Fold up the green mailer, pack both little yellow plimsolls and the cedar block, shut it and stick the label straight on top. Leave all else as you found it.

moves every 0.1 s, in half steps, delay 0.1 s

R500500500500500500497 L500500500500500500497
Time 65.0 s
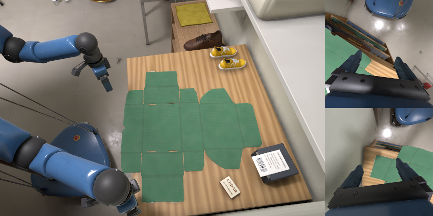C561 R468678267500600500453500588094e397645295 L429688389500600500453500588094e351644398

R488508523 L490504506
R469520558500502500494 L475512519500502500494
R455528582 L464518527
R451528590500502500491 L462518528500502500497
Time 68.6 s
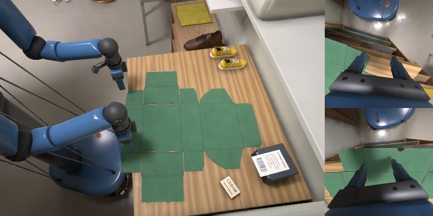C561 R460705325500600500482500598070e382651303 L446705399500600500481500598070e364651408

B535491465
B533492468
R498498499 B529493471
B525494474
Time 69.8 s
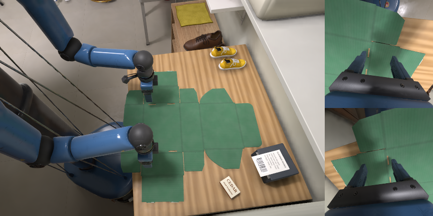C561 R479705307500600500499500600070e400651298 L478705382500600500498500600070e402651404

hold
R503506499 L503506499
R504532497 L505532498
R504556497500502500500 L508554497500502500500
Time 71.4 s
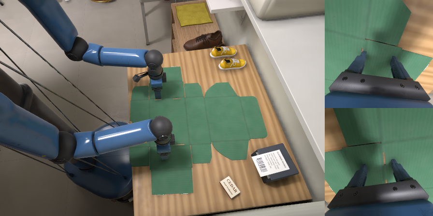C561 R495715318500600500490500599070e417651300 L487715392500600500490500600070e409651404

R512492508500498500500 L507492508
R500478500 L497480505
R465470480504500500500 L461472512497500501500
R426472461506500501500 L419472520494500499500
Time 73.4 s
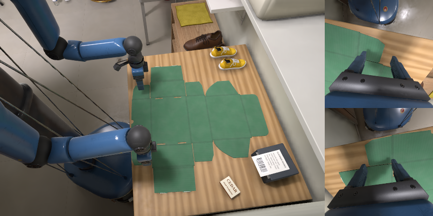C561 R477707309499600506488494599070e398651297 L467707399500600494489506599070e387651406

R496490494 L480488490
hold
R501500498
hold
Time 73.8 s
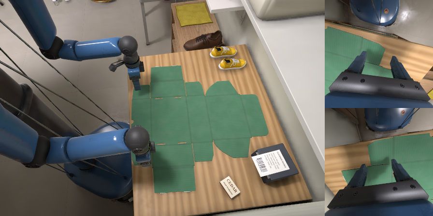C561 R476705308499600506486494599070e398651297 L463705397501600494486506599070e383650407

hold
hold
R502500501 L501500498
L503500499
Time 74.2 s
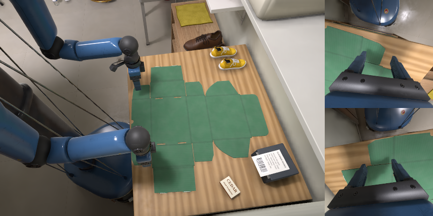C561 R476705308499600506486494599070e398651298 L463705397500600494486506599070e383650407

R502500501
hold
hold
hold
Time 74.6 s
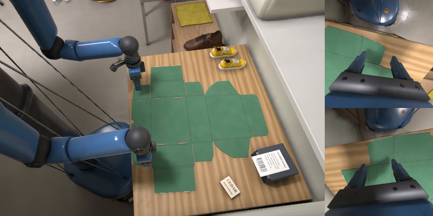C561 R477705308499600506486494599070e398651298 L464705397500600494486506599070e384650407

B499503495
B498509482
B497516467
B497519462
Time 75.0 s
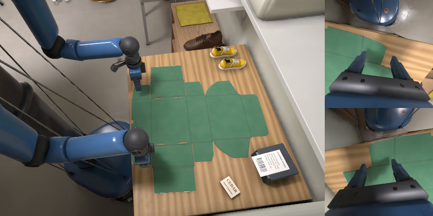C561 R475705306499600506490494599070e396651299 L465705396500600494489506599070e385650408

B498516471
B499507487
hold
hold
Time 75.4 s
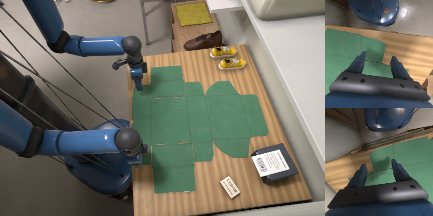C561 R470704307500600505497495600070e390651304 L466705397500600493496507600070e388650414

hold
hold
hold
hold
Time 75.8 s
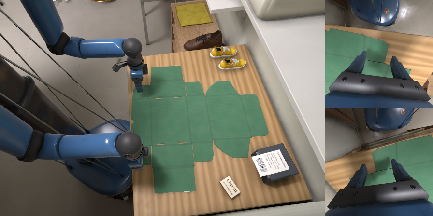C561 R470705305499600506497494600070e391651303 L467705395500600494496506600070e388650413

hold
hold
hold
R524502514497506501500 L541500485504506500500
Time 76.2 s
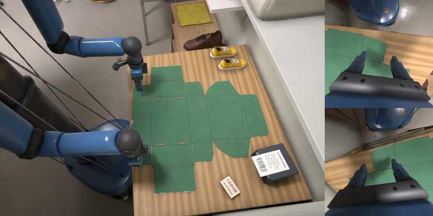C561 R470705306499600506497494600070e391651304 L466705396500600494496506600070e388650414

R549502536494512499500 L584502475507512499500
R560502545492514498500 L603502473507514499500
R556504541493512501500 L595502476506514501500
R532502525497508501500 L557500484504508500500
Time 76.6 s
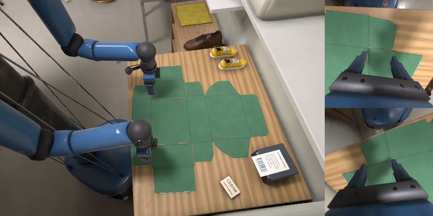C561 R480705313500600501505499600070e399652303 L483705391500600499505501600070e403651411

R510498507 L517498493
hold
L493496501
hold
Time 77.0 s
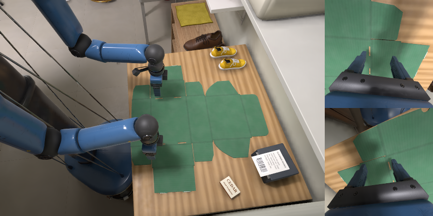C561 R483705315500600501507499600070e404651304 L488705389500600500507500600070e411651409

hold
R504502500 L505502503
R504502500 L504502502
hold
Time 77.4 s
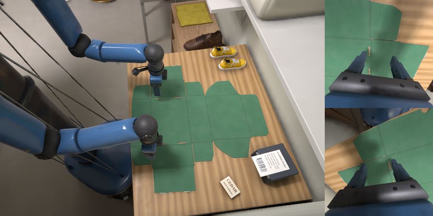C561 R483706315500600501507499600070e404651304 L489705390500600500507500600070e411651409

L498500499
hold
hold
B501497505
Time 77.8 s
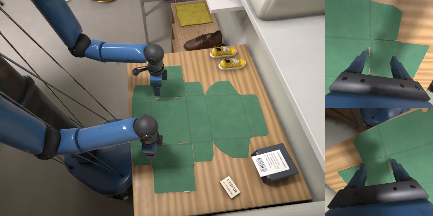C561 R483706315500600501507499600070e404651304 L488706390500600500507500600070e411651409

B504487519
B507476534
R503502495500500500500 B508472540
L502498492 B507476533
